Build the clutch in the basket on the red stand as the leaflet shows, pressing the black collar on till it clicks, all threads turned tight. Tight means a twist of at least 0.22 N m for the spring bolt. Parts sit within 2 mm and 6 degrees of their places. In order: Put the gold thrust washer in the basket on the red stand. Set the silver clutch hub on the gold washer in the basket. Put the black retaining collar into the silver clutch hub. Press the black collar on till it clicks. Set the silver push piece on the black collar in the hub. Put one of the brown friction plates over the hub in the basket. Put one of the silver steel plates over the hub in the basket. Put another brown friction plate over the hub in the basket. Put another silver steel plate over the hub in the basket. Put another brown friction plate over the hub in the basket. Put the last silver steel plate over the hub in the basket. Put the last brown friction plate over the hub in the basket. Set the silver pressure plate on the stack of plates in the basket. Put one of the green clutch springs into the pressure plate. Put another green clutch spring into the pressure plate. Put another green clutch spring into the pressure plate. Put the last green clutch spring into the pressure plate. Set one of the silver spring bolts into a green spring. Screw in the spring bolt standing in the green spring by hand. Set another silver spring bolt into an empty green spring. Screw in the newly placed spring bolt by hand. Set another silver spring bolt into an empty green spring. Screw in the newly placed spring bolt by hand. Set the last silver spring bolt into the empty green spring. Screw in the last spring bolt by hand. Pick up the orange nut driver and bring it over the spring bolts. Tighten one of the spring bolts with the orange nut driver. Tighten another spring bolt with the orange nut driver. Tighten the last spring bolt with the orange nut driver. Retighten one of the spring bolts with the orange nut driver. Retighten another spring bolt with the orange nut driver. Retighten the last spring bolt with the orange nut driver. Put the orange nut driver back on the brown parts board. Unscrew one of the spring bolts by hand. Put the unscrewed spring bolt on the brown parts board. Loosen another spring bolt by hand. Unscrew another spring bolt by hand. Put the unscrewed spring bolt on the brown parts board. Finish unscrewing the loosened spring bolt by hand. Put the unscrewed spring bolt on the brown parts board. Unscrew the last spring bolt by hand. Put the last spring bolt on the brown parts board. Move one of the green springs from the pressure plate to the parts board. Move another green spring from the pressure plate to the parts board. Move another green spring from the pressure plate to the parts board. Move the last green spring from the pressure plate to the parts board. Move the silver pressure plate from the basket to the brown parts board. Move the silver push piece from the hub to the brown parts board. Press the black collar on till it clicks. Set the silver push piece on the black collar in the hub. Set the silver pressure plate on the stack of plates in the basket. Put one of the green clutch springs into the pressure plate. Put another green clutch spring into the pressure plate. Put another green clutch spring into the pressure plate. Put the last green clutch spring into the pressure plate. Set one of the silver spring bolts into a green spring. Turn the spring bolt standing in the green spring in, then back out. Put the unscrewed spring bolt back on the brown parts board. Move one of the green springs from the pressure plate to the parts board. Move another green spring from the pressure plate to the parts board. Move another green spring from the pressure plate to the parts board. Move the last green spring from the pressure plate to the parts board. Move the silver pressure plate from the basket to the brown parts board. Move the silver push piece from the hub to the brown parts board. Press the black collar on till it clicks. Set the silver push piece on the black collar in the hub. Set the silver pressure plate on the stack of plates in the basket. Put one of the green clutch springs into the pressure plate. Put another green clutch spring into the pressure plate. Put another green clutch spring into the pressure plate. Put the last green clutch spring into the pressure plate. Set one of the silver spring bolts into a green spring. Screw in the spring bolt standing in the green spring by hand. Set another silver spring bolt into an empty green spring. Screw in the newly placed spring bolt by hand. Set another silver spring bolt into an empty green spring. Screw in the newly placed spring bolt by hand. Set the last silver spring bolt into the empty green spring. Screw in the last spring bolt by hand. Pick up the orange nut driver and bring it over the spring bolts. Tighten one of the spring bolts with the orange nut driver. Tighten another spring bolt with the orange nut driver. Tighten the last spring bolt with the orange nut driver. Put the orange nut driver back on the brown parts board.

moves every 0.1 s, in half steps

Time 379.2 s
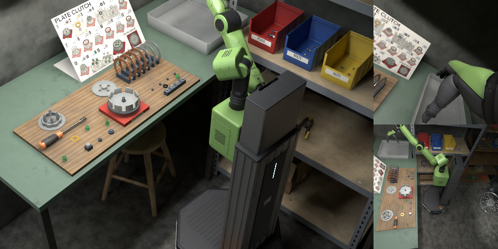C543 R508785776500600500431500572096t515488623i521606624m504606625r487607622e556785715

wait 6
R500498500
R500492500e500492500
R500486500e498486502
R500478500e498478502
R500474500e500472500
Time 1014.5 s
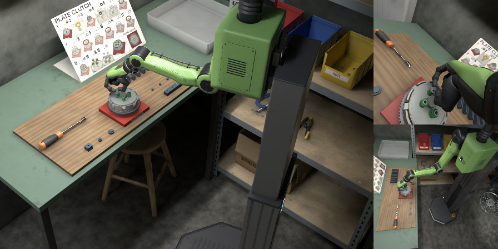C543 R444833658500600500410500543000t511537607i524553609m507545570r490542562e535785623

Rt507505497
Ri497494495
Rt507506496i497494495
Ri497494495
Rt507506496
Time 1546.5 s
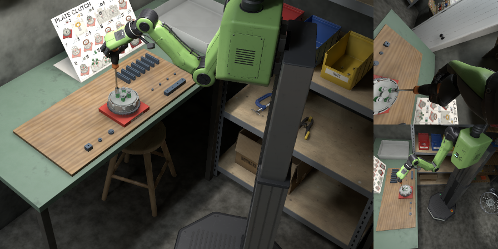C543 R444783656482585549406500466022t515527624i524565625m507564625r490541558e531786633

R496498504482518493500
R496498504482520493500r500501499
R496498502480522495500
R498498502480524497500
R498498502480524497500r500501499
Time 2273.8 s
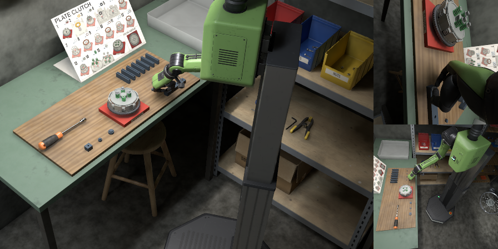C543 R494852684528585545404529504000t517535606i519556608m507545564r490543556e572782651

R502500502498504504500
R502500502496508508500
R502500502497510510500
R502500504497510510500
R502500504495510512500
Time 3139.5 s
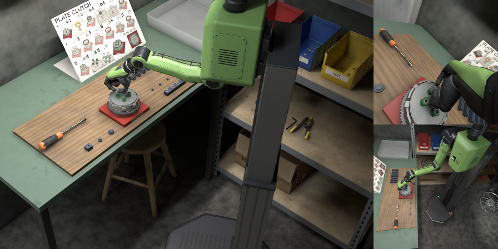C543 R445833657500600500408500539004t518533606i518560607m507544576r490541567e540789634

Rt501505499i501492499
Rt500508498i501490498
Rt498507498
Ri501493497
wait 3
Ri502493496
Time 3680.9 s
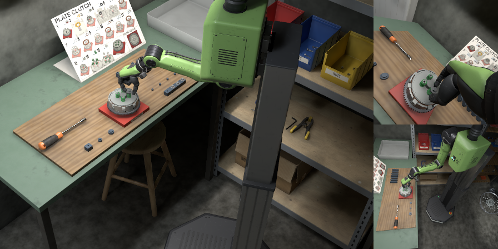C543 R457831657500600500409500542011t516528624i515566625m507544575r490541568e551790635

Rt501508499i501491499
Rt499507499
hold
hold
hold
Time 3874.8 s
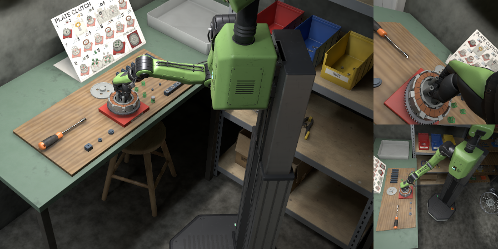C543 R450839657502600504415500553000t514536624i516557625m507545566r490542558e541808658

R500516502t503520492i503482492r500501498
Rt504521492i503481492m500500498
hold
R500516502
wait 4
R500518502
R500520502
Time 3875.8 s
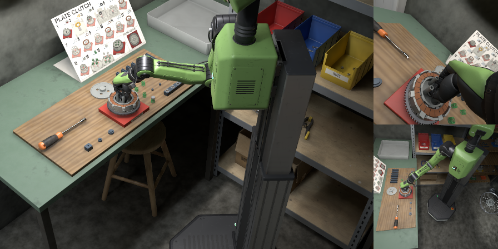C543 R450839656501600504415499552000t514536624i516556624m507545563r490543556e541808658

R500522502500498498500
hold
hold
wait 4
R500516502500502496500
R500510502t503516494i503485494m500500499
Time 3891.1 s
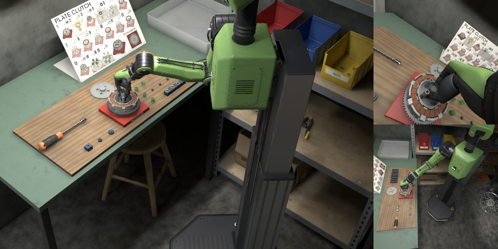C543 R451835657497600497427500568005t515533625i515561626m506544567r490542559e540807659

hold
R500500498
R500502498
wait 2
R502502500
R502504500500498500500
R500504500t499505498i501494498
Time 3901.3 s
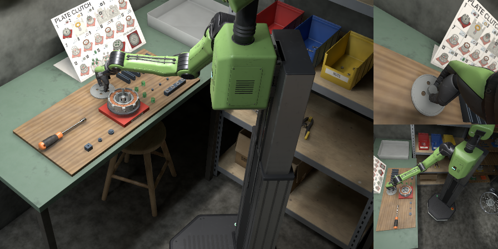C543 R425852688498600499440500580010t515528624i515563625m507544564r490541557e516801661

Rm500501498r500501499
hold
Rt501510497i502490497
Rt500499500i500499500m500499501r500499501
Rt500499500i500501500
Rt500498500i500503500
Rt500497500i500504500
Rt500497500
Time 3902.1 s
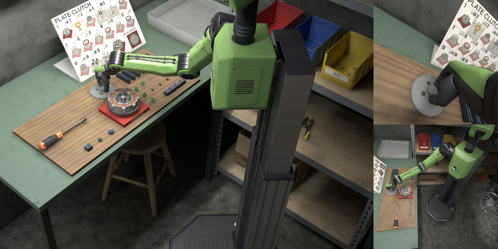C543 R425852688498600499440500580016t515524624i515567626m507544564r490541558e516801661

Rt500498500i500503500m500500502r500500501
Rt501500500i500502500m500499505r500499504
Rt500501500i500502500m499500506r500499506
Rm499500506r500499506
Rm500500502r500500504
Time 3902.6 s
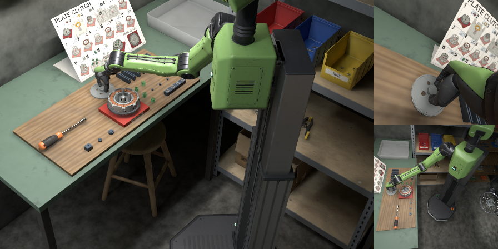C543 R425852688498600499440500580018t515524624i515570626m506543571r490540564e516801661

Rm500500502
Rm500500502r500500501
R498500498r500500501
Rm500500502
R498500496500498500500
hold
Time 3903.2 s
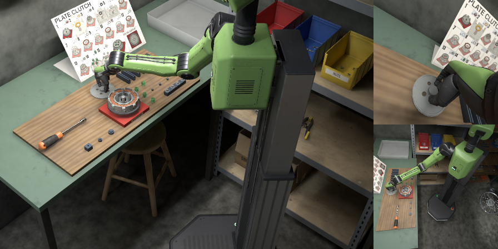C543 R425852688498600499439500579018t515524624i515570626m506543574r490540566e516801661

hold
Rt500504500i500495500
Rt500505500i500494500
Ri500494500
Rt500499500i500494500
Rt500504499i500494498
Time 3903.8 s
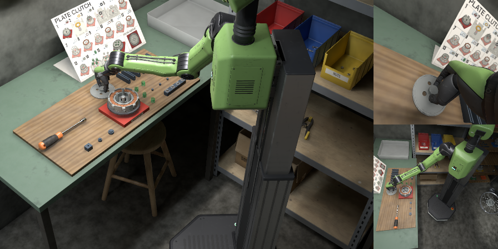C543 R425852688498600499439500579013t515526625i515566626m506543574r490540566e516801660

Rt501512497i502487496m500500498r500501498
Rt502521494i503482493m500500497r500500497
Rt502522494i503482494m500500497r500500497
Ri503482494m500500497r500500497
Rm500500497r500500497
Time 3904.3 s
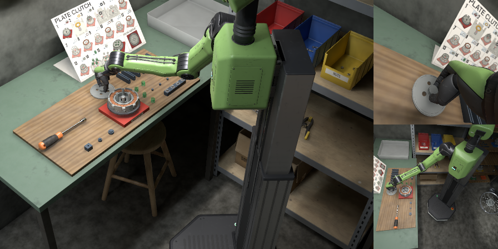C543 R425852688498600499439500579010t515528624i515564625m506543570r490540562e516801660

Ri503481493m500500497r500500497
Rm500500497r500500497
hold
Rm500500497r500501497
hold
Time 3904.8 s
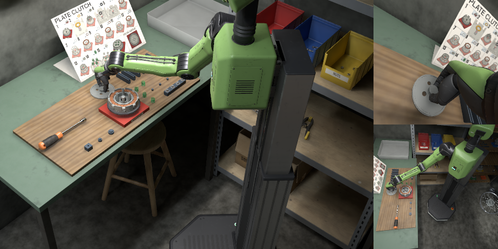C543 R425852688498600499439500579010t515528624i515564625m507543566r490541558e516801660

hold
R498492500500502500500m500501498r500501499
R500482500500504500500
R500472500500506500500
R502468498500506500500
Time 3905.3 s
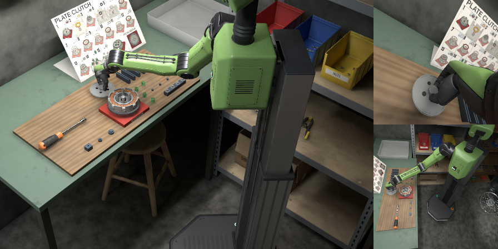C543 R425850688498600498441500581011t515528624i515564625m507544563r490542556e515800661

R504458492502504500500
R507448484
R516434471504498500500
R526424456504496500500
R539426442504494500500
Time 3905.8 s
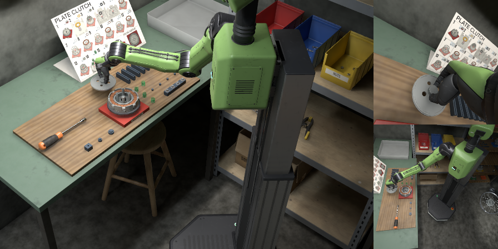C543 R428835682497600501441498581011t515528624i515564625m507544563r490542556e518800663

R548438431502490500500
R558454425500488500500
R564470424498488500500
R566486428496488500500
R562498434494490498500
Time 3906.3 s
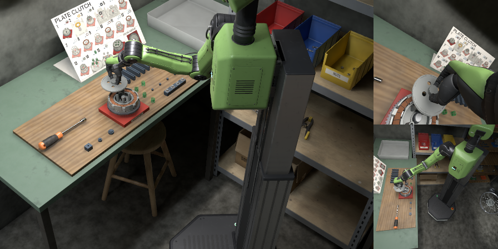C543 R443824665496600501434497575011t515528624i515563625m507544563r490542556e529804663

R549504451494492498500
R532504468496494498500
R515504483
hold
hold
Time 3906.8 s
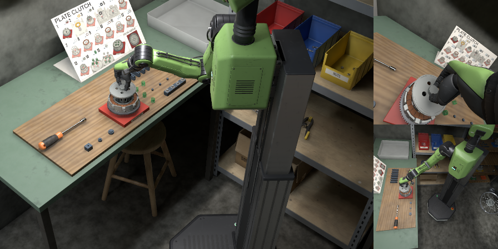C543 R451825658497600498431499572011t515528624i515563625m507544563r490542556e535806661

hold
hold
R500498498
R500488498e498490500
R500472500e498474500
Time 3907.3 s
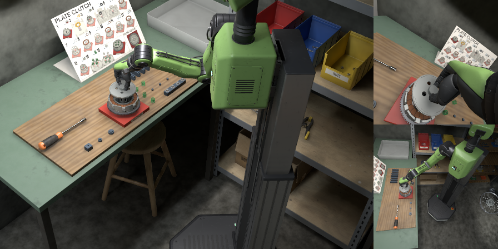C543 R450824657497600498431500572011t515528624i515563625m507544563r490542556e535806661

R500456500e498460500
R500448500e496454502
R500446500e496454500
R500452500e498454500
R500464500e504458500
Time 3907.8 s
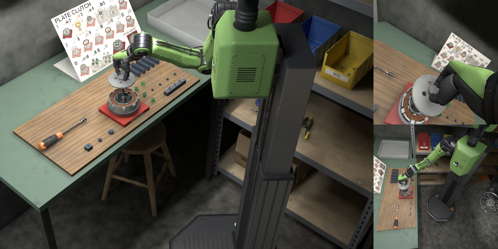C543 R450811657497600498431499572011t515528624i515563625m507544563r490542556e534794661

hold
hold
hold
hold
hold
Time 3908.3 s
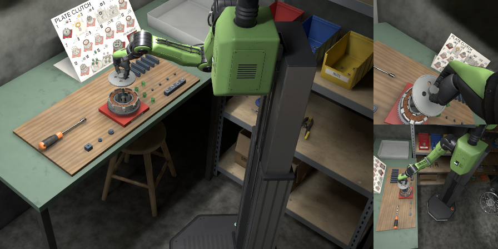C543 R450810658497600498431499572011t515528624i515563625m507544563r490542556e535791661

R502490496502496500500
R502484494504492500500
R502482492506488500500
R500488492506488498500
R500506494502492498500
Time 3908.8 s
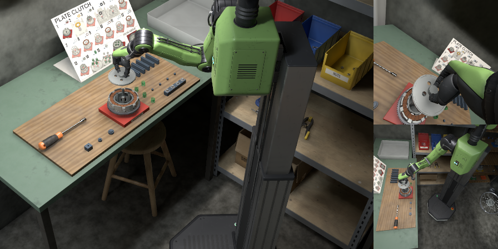C543 R451807656498600501425498566011t515528624i515563625m507544563r490542556e534791661

R500526498498496500500
R502528500
R502520500498498500500
hold
hold
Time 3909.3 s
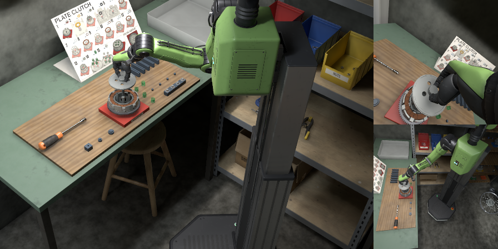C543 R451813656498600500424498565011t515528624i515563625m507544563r490542556e537792660

hold
hold
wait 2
R500512500
R498528502498498500500
R500544504
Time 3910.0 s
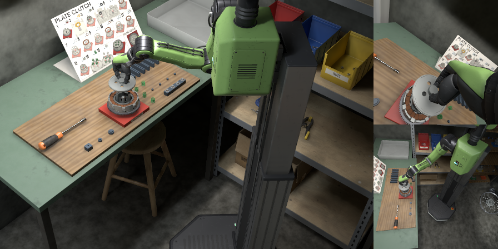C543 R450816657498600499424499565011t515528624i515563625m507544563r490542556e538792660

R500550504498498498500
R502548502498496498500
R500542500498496500500
R500530500
R500518500498500500500
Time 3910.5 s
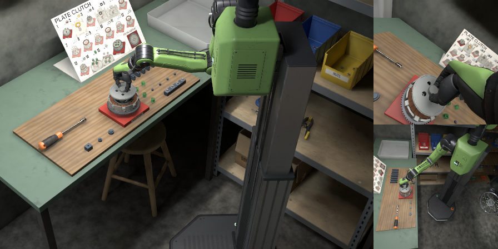C543 R451827657499600498422501563011t515528624i515563625m507544563r490542556e542793658

hold
R500502498
hold
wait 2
R500500500500500502500
R500502500t501521493i503482494m500501499r500501500
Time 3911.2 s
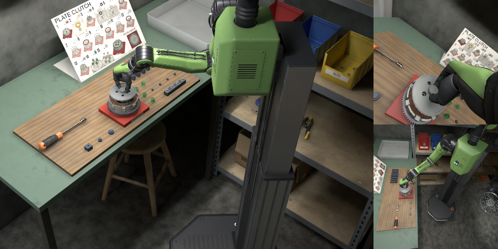C543 R450828657498600497422501563011t515528624i515563625m507544563r490542556e542793658

R502506498
R502506498500498500500
R502506498
R500506500500500500500
hold
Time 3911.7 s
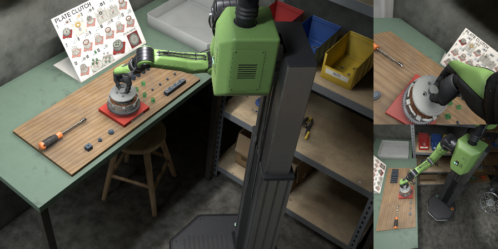C543 R451829657498600497422500562011t514529624i515564625m507545562r490543556e543793658

hold
hold
hold
hold
R502506500
R502512500
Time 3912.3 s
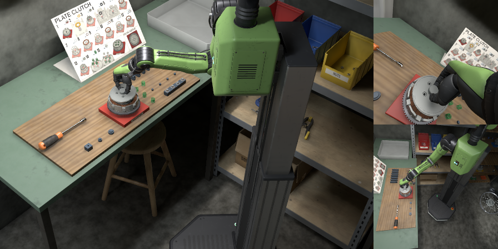C543 R450829657498600497422501562011t514529624i515564625m507545562r490543556e543794658

R502516502
R498512500498500500500
R498512498
R500510498500498500500
R500510500500498500500
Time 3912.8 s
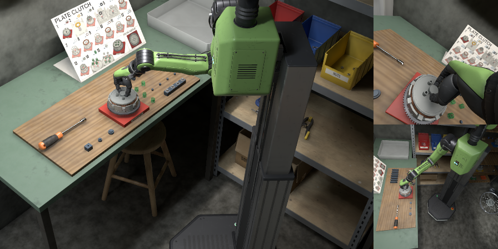C543 R451833657499600496422502562011t514529624i515564625m507545562r490543556e544794657

R500510500
hold
hold
hold
hold
hold
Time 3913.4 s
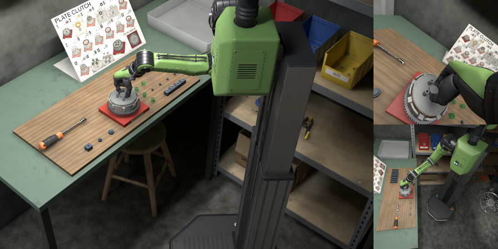C543 R451834657498600495421502562011t514529624i515564625m507545562r490543556e544794657

hold
R500500500t503520494
R500500500498502502500
hold
R502500500
R500500500500500502500
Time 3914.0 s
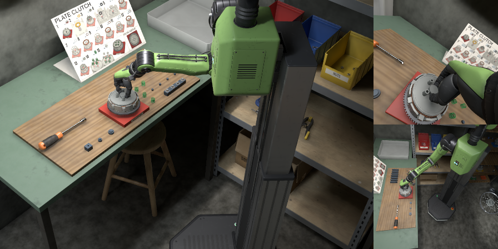C543 R451835657498600495422501562011t515529624i515564625m507545562r490543556e545794657

hold
R500500498
hold
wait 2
Rt501510497i501490497
Rt500499500i500499500
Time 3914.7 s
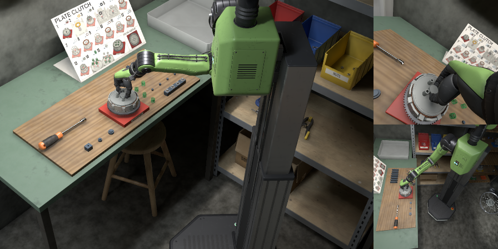C543 R451835657497600495422501562011t515529624i515564626m507545562r490543556e545794657

Rt500498500i500501500
Rt500498500i500503500
Rt500497500i500504500
R500500500t500496500i500505500m500499503r500499502
Rt501497500m500498507r500498506
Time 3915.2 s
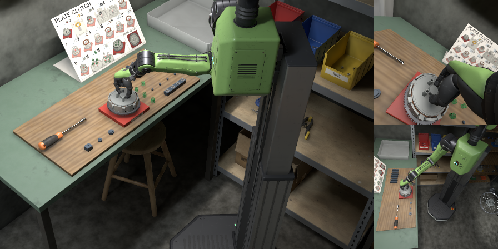C543 R451835657497600495422501562018t514524624i515569626m507545563r490543556e545794657

Rm500498507r500497507
Rm500499507r500498506
Rm499500505r500499504
Rm499501503
Rm500500502r500500502
